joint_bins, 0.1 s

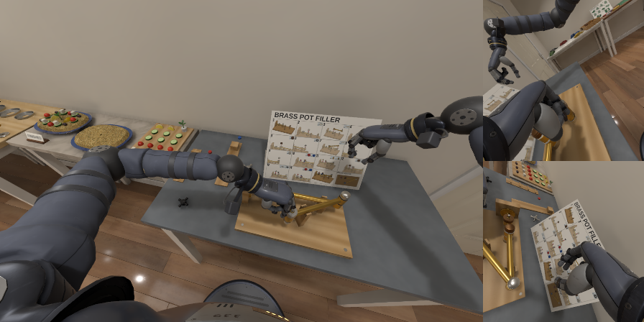R joints 62 64 -47 101 91 -73 -15, 540 -299 243, 0 0 -100, 70 71 0, 22, tips 15 29 124, 23 66 126, 7 65 125, -10 40 66, -22 39 60. L joints 71 34 -90 118 86 -33 -12, 358 -76 144, -9 -33 -94, -2 94 -33, 0, tips 21 -44 80, 18 -44 123, 6 -44 74, -10 -40 66, -22 -39 60. Torso joints 759. Base. Camera 128 14 610, 67 11 -73, 16 -99 0

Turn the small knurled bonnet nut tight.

128 128 128 128 128 128 129 58 128 128 128 128 128 128 128 128 128 128 128 128 128 128 128 128 124 130 122 133 127 123 0 128 128 128 128 128 128 128 128 128 128 128 128 128 128 128 128 128 128 128
